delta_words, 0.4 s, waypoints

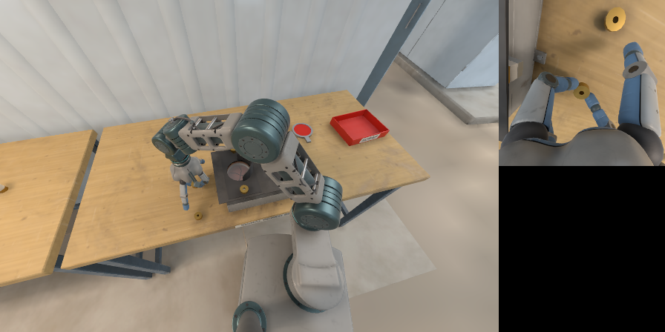R -220 629 348, 1 100 0, -99 1 15, 23, tips 0 -21 156, 99 0 156, 0 21 156, -109 0 150. Base. Head 7 55. Camera 686, 0 82 57, 100 0 0

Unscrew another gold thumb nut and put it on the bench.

R left 4 down 32 near 2 tipaway 0 close 15t500511495i500500500m500483491r500500500 B500500500 E500500
